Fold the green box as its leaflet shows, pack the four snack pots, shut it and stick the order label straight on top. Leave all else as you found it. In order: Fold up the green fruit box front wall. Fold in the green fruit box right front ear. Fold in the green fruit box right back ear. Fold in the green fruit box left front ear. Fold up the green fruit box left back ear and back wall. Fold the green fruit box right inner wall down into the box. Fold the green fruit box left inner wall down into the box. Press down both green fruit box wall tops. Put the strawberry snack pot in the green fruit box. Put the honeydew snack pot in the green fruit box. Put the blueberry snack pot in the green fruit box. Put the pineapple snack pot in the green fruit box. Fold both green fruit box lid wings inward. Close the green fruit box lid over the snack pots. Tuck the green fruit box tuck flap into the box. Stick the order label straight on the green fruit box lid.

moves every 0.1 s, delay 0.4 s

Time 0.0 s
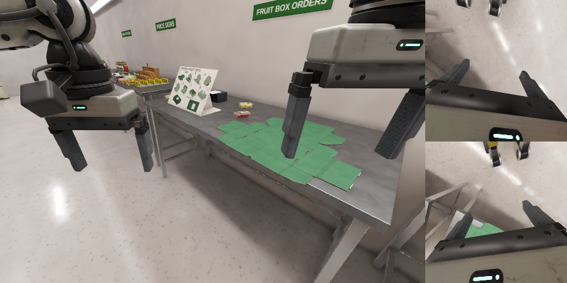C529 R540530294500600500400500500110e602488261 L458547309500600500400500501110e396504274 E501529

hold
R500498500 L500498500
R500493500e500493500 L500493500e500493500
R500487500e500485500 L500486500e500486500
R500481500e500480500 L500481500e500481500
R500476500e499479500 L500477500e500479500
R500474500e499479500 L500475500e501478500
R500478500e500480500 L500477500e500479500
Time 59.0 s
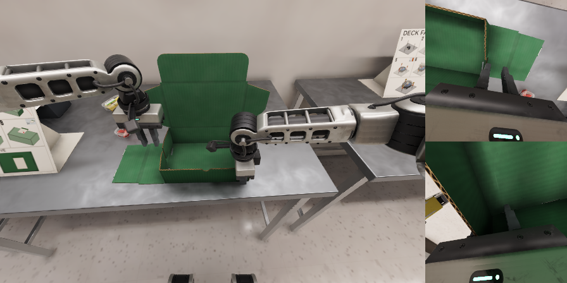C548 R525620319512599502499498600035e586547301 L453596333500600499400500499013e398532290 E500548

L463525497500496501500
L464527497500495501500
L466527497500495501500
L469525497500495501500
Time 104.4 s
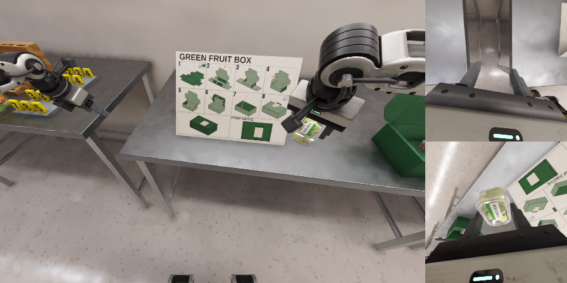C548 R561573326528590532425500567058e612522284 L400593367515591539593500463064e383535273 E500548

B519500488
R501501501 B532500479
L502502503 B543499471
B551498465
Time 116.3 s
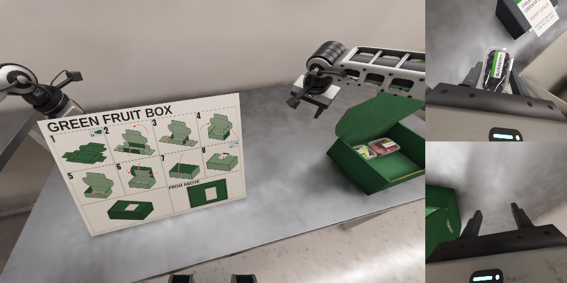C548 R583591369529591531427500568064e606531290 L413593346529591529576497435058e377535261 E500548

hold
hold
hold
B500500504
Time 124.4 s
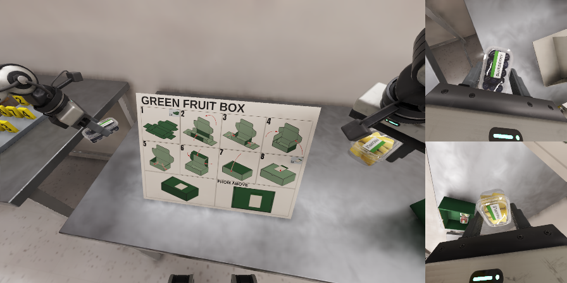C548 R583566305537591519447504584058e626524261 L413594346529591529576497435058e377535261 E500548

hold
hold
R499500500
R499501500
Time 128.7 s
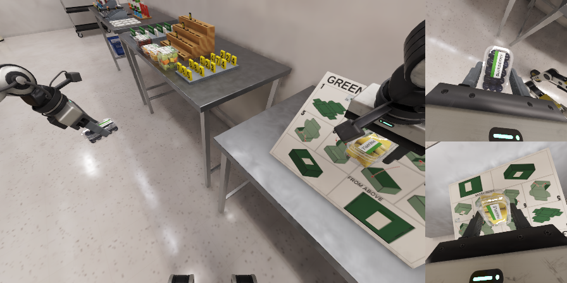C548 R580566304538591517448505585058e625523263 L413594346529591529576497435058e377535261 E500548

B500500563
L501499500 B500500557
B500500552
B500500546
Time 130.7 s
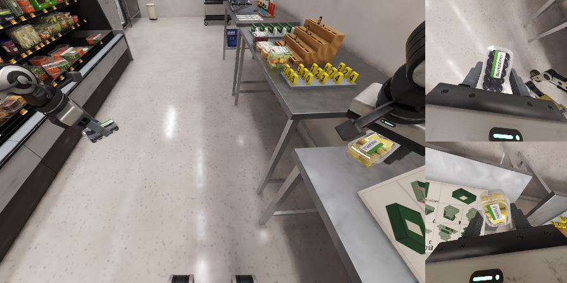C548 R581566304538591517449505586058e625523263 L413594346529591529576496435058e377535261 E500548

B441500500
B438500500
B435500500
B432500500
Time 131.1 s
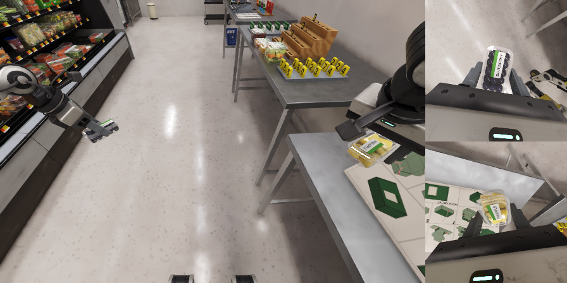C548 R581566304538591517449505586058e625523263 L413594346529591529576496435058e377535261 E500548

B430500500
B429500500
B428500500
B428500500
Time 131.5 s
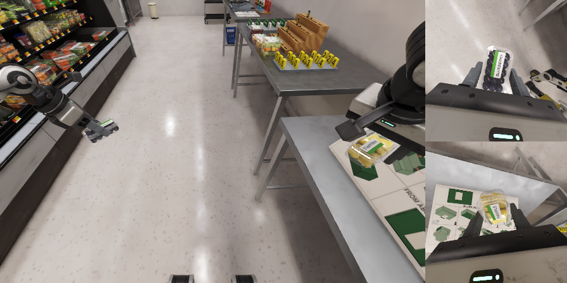C548 R581566304538591517449505586058e625523263 L413594346529591529576496435058e377535261 E500548

B429500500
B429500500
B430500500
B433500500
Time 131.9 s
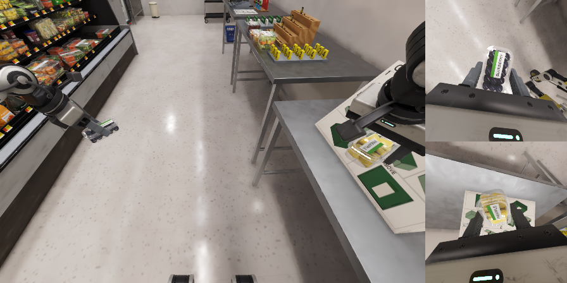C548 R581566304538591517449505586058e625523263 L413594346529591529576497435058e377536261 E500548

B436500500
B438500500
B441500500
B446500500
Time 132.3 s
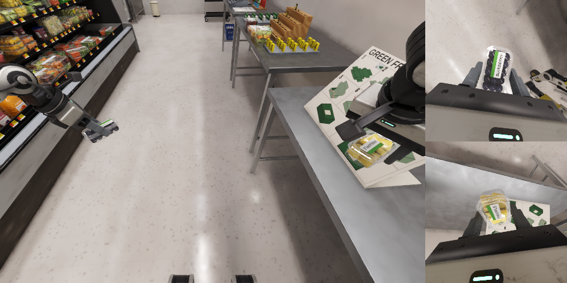C548 R581566304538591517449505586058e625523263 L413594346529591529576497435058e377536261 E500548

B451500500
B455500500
B460500500
B466500500
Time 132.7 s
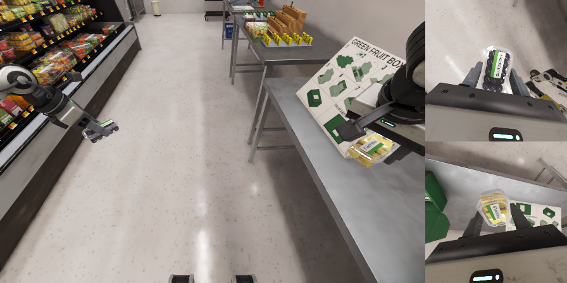C548 R581566304538591517449505586058e625523263 L413594346529591529576497435058e377536261 E500548

B472500500
B477500500
B483500500
B490500500
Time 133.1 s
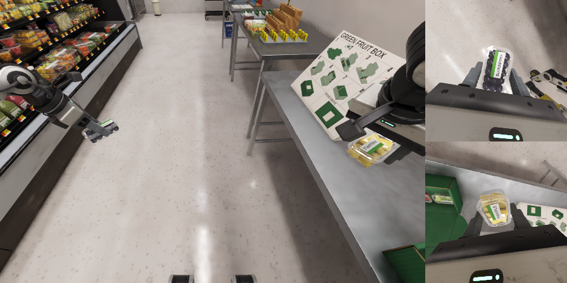C548 R581566304538591517449505586058e625523263 L413594346529591529576497435058e377536262 E500548

hold
B500500496
B501500490
R500500499 B502500483
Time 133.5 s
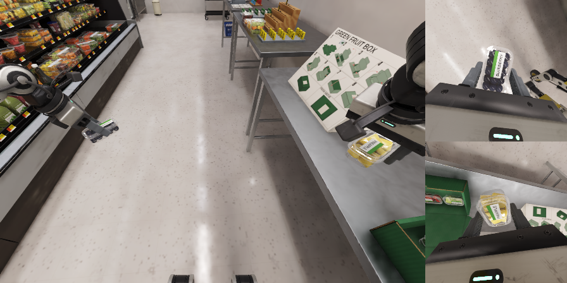C548 R581566304538591517449505586058e625523263 L413594346529591529576497435058e377536262 E500548

B503500476
L501500501 B504500469
B504500462
B505500455
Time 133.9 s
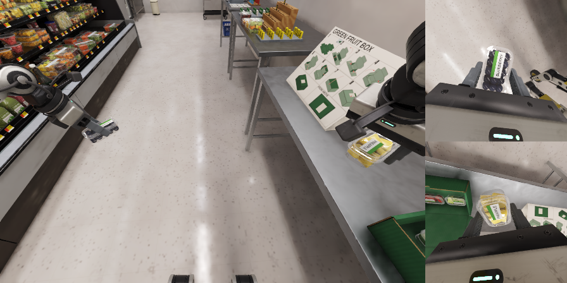C548 R581566304538591517449505586058e625523263 L413594346529591529576496435058e377535261 E500548

R501500499 B506500450
L501500500 B507499445
B507499439
L501499500 B507500434
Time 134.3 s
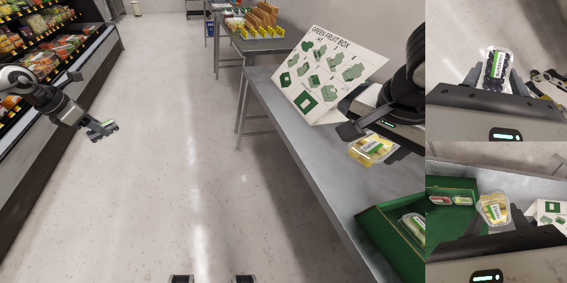C548 R581566303538591517449505586058e625523263 L413594346529591529576496435058e377536261 E500548

B508500430
B509499427
B509499424
B509499421
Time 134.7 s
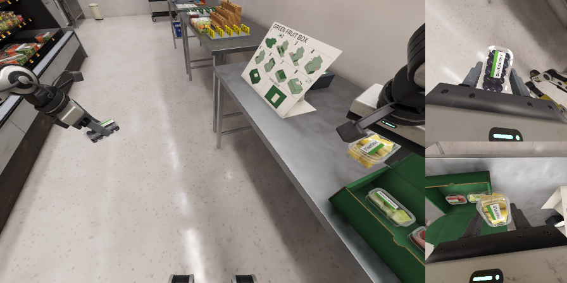C548 R581566303538591517449505586058e625523262 L414594346529591529576496435058e377536262 E500548

R500499499 B510499419
L500500500 B510500418
B510500418
B510499418
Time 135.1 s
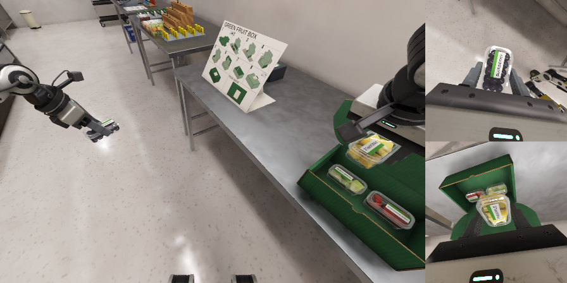C548 R581566303538591517449505586058e625523262 L414594346529591529576496435058e377536261 E500548

B510499418
B509499419
B509499421
B509499424
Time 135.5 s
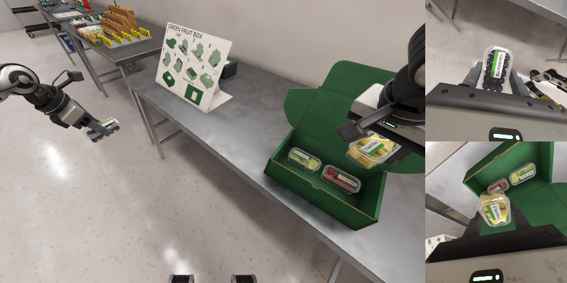C548 R581566303538591517449505586058e626523259 L414594346529591529576496435058e379536266 E500548

B509500427
B508500430
B508500434
B508499439
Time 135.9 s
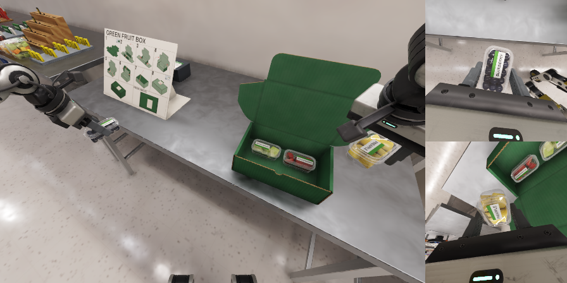C548 R581566303538591517449505586058e625523262 L414594346529591529576496435058e377536262 E500548

B507499444
B506500450
B505500456
L499499499 B504500462
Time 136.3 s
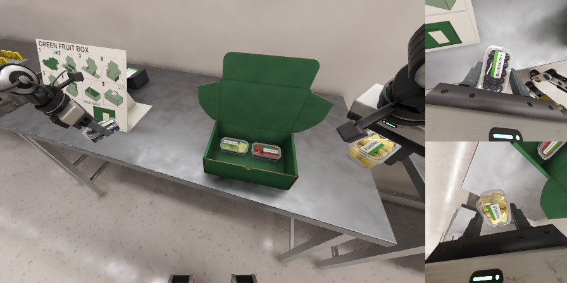C548 R581566303538591517449505586058e625523262 L414594346529591529576496435058e377536262 E500548

R500500501 B504500468
B503500475
L499500500 B502500482
R499499500 L498500499 B501500489
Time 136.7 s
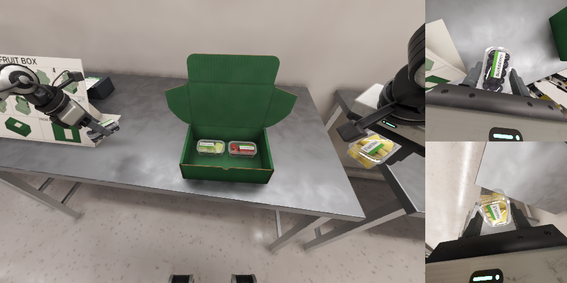C548 R581566303538591517449505586058e626523261 L414594346529591529576496435058e378536264 E500548

hold
hold
hold
R500500500
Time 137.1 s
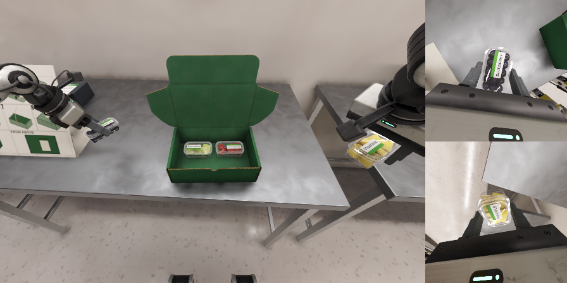C548 R581566303538591517449505586058e625523263 L414594346529591529576497435058e377535261 E500548

hold
hold
R497501501501504501500
R493502502502508503500
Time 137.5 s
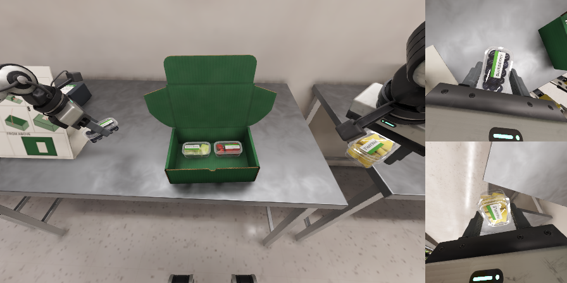C548 R581566304538591517449505586058e625523263 L413594346529591529576497435058e377536261 E500548

R488504504504515507500
R483506506506522510500
R479508508507528511500
R476510509507532512500
R475510509507534513500
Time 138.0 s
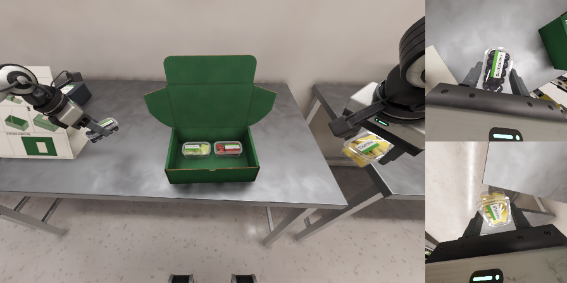C548 R579567304536592516456501590058e624523264 L413594346529591529576497435058e377536261 E500548

R475509509506535513500
R476509509504536513500e492499512
R476510509503536512500e492500512
R476509509502536511500
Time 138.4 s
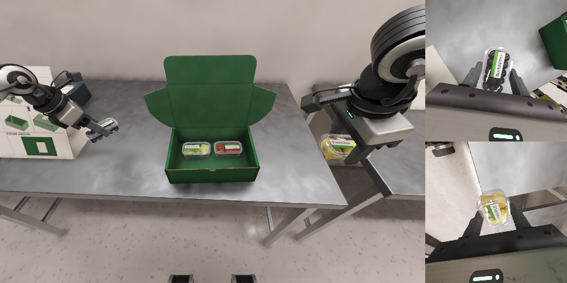C548 R571570307527595512493489599058e621524270 L413594346529591529576497435058e377536261 E500548

R476509508501536511500
R477509508500537511500
R477509508499537511500
R477509508497537510500
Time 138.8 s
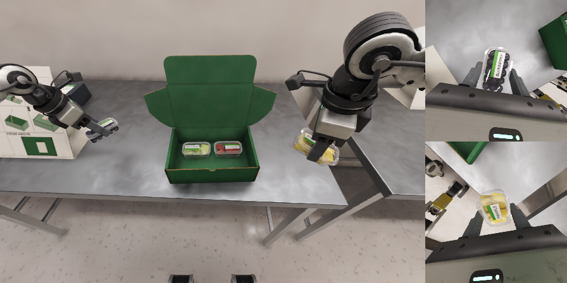C548 R558575312512599507554487583058e618524276 L413594346529591529576497435058e377536261 E500548

R478508509495537509500
R478508509494537509500e493503508
R478508508494536508500
R478508508493536507500
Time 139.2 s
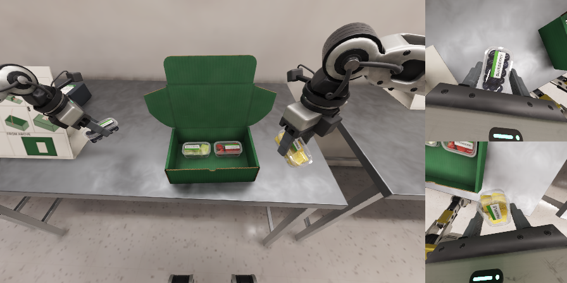C548 R549579315500600503588498548058e614527281 L413594346529591529576497435058e377536261 E500548

R478508508491537507500
R479508508490537507500
R479508507489536506500
R479507507488535505500
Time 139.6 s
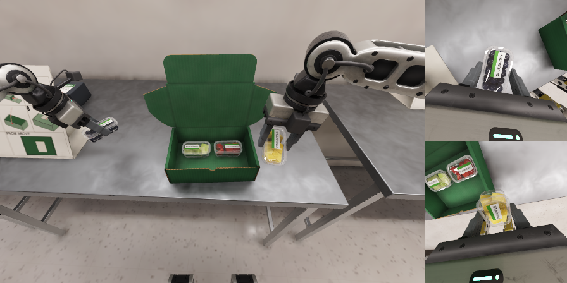C548 R538582319486599497598514487058e610529285 L413593346529591529576497435058e377535261 E500548

R480507508488533504500
R481507507488531504500
R483506506489528503500
R485505505489525503500
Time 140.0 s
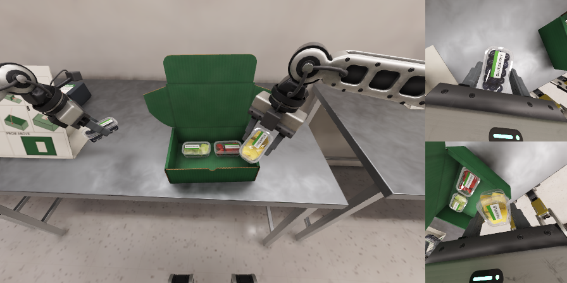C548 R529586322474596493574515435058e606533289 L413593346529591529576497435058e377535261 E500548

R486505505489523502500
R488504505490521502500e493499505
R489503504492518502500e494500504
R492502503494513501500
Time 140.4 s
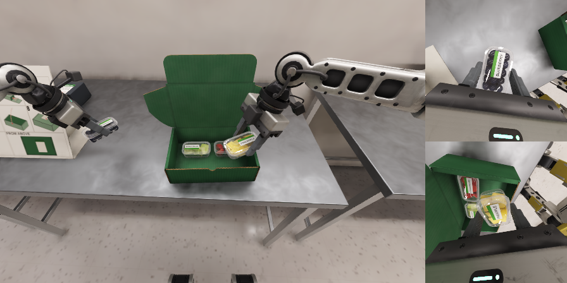C548 R521589325466593490541506409058e602536293 L413593346529591529576497435058e377535261 E500548

R495502501496508500500
R498500501498504500500
hold
hold
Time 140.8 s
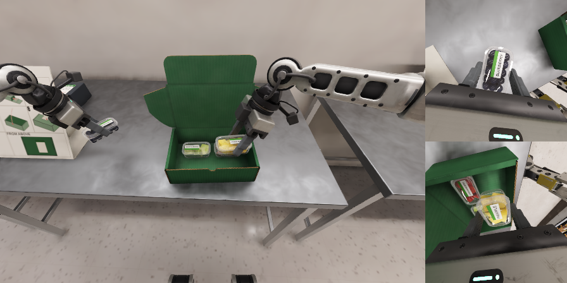C548 R515591327459590488508491401058e599537295 L413594346529591529576497435058e377536261 E500548

R500506499
R501514499
R502524498
R503531497
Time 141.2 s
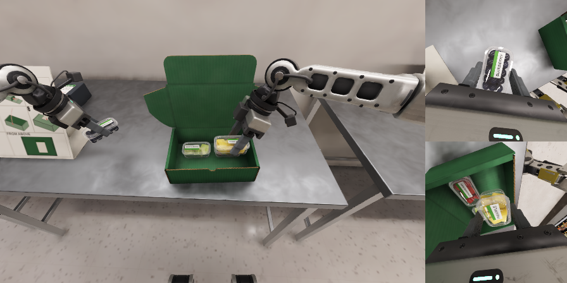C548 R514592327458590488503488401058e598538295 L413594346529591529576497435058e377536261 E500548

R503533497
R502531498
R501526498
R500521498
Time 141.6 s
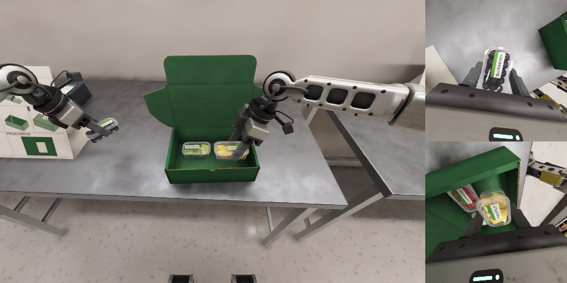C548 R515600327458590488503488401058e598540295 L413594346529591529576497435058e377535261 E500548

R500515499
R500509500
R500504500
R500501500
